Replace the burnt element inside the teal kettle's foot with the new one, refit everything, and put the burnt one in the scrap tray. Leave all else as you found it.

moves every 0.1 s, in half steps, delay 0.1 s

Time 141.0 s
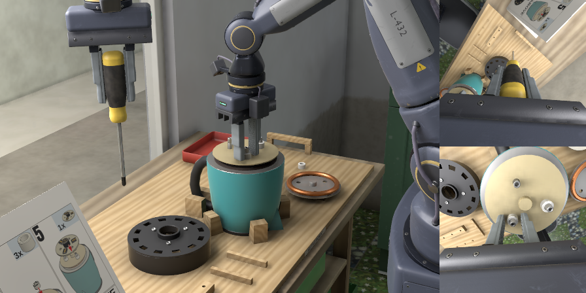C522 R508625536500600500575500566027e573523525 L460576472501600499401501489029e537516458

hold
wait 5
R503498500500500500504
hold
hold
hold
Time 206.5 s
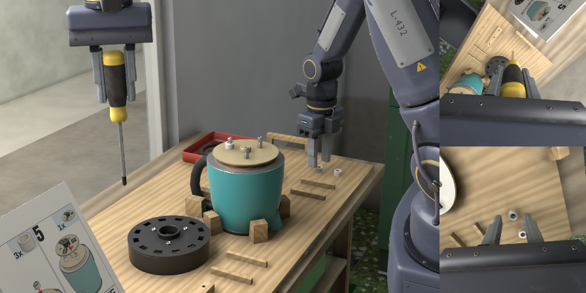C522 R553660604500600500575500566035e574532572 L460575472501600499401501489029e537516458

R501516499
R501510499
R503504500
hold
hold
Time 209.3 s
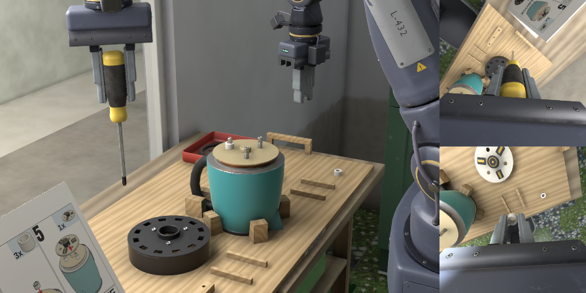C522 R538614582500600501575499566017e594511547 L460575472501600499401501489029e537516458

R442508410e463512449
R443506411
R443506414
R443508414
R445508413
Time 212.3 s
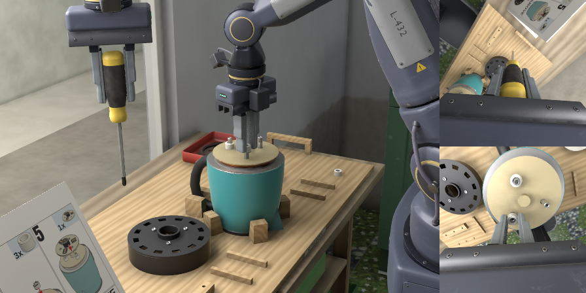C522 R508621535500600500575500566017e574523521 L460576472501600499401501489029e537516458

R503508500
R503508500
R504510501
R503510503
R501506501
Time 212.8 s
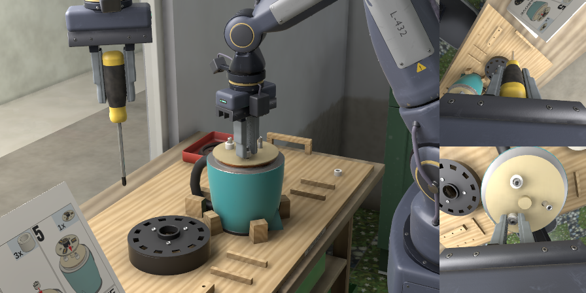C522 R508624535500600500575500566017e573524521 L460576472501600499401501489029e537516458

R503502500
hold
hold
R503502500500500500511
hold
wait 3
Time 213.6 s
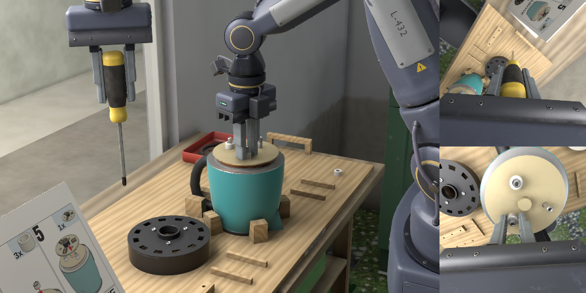C522 R508625536500600500575500566026e573524521 L460576472501600499401501489029e537516458

hold
R503486500
R503466500
R512450511501498501508
R529444530500492500500
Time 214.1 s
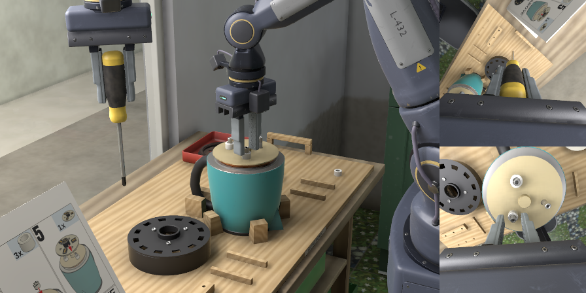C522 R509619536500600501575500567028e576522522 L460576472501600499401501489029e537516458

R547456549499484501500
R563480567500478500500
R572496578500474500500
R575500581500474500500
R576498582500474500500e543480548
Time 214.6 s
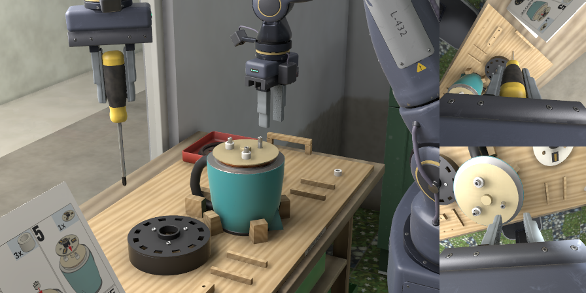C522 R523614552499600500561501579036e586514532 L460575472501600499401501489029e537516458

R575498581501474499500
R573498580501474499500
R575498581500474500500
R573500580500476500500
R575502581501474499500
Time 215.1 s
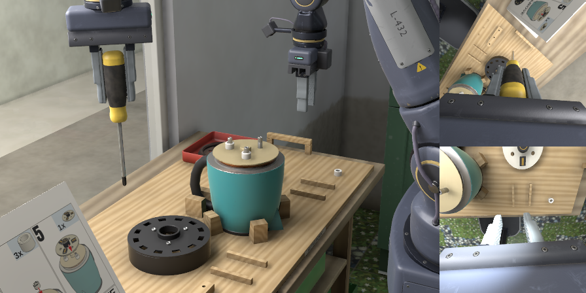C522 R542613574499600500540501591036e599510546 L460575472501600499401501489029e537516458

R572512576501474499500
R570528574500476500500
R560548565500480500500
R550570552501484499500
R535588536501488499500
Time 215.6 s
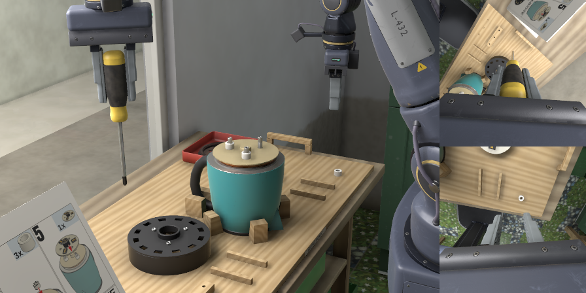C522 R560622594500600499520501598036e607510558 L460575472501600499401501489029e537516458

R522600521500492500500
R509602508
R504602501
R503584500501500501500e440546534
R503566500
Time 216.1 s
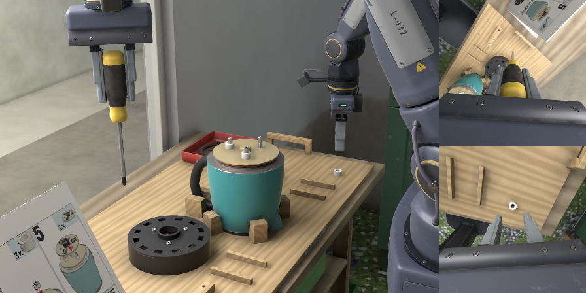C522 R563649598500600499515501599036e590520569 L460575472501600499401501489029e537516458

R501540499
R501516499
hold
R501498499
hold
hold
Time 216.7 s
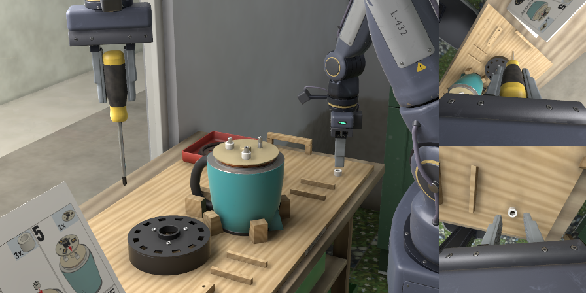C522 R563656598500600500515500599036e584526574 L460575472501600499401501489029e537516458

hold
R500498497
hold
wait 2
R501512499
R501526499
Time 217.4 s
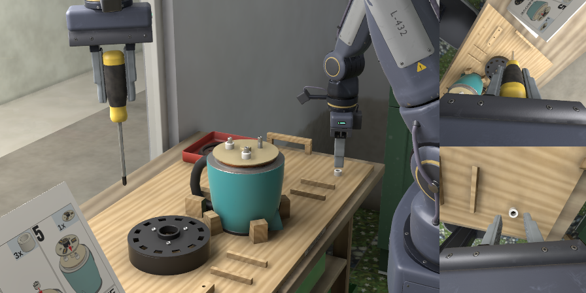C522 R563657598500600500515500599036e583527574 L460575472501600499401501489029e537516458

R501528501
R501522501
R501514499
R501510499
hold
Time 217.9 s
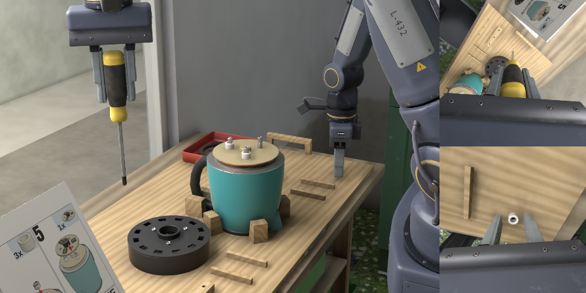C522 R563663598500600500515500599036e580531577 L460575472501600499401501489029e537516458

hold
R501498499500500500474
hold
hold
hold
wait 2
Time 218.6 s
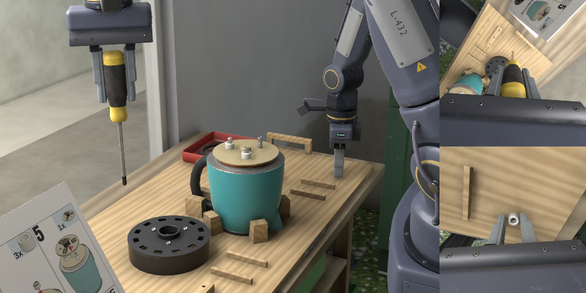C522 R563663598500600500515500599017e580531577 L460575472501600499401501489029e537516458

hold
hold
R501480499500500500504
R501456499
R501430499
R503414500
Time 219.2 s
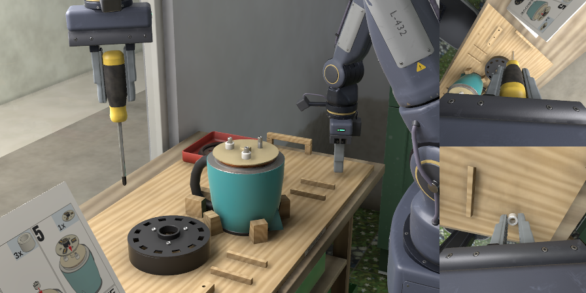C522 R563657598500600500515500599017e585525573 L460575472501600499401501489029e537516458

R501400501
R501398499
R497396494
R490396488
R475406474e547474459
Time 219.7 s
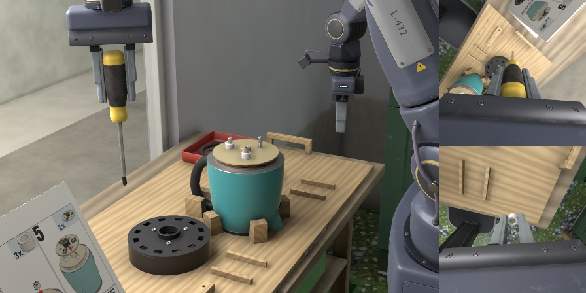C522 R562630597499600500515500599017e603512561 L460575472501600499401501489029e537516458

R460420457
R444442442
R434464433
R431486427
R427500423
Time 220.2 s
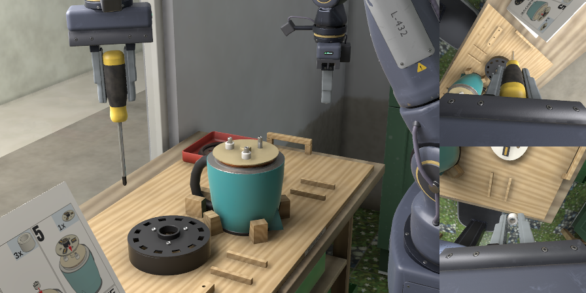C522 R551614585500600500515500599017e606509554 L460575472501600499401501489029e537516458

R428508424
R428508424
R428508424
R430508426e445518456
R433508429
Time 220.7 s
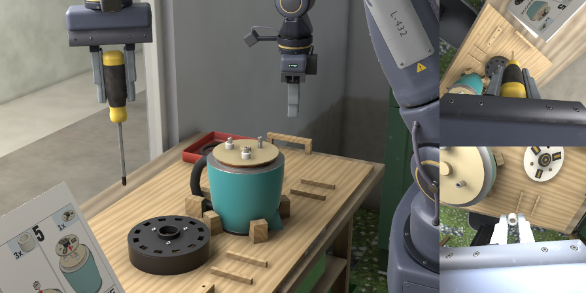C522 R529616563500600500515500599017e589513542 L460575472501600499401501489029e537516458

R438506434
R452504449
R466504463
R484502482
R497500494
